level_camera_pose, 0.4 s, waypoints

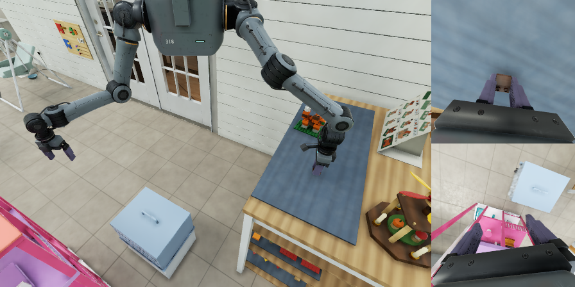R -758 751 699, 0 100 0, 100 0 -6, 94. L 438 775 619, 0 100 0, 31 0 95, 31. Base. Camera 1698, -2 70 72, 100 2 0
R311688425500600500600500494094 L609694405500600500531500595031 B500500500

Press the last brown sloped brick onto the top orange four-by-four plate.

L620675435500600500489500599000
